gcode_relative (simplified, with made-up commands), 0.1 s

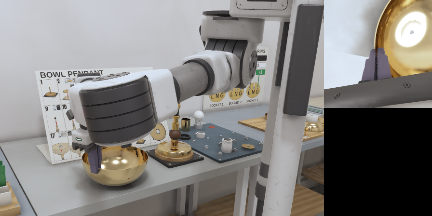R 560 18 63, -1 -12 -99, -16 -98 12, 2. Base. Camera 179 738 425, 27 -93 -23, -96 -28 4

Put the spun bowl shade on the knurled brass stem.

G91 G1 X0.2 Y0.0 Z6.9 A0.0 B0.0 C0.0 S0.0
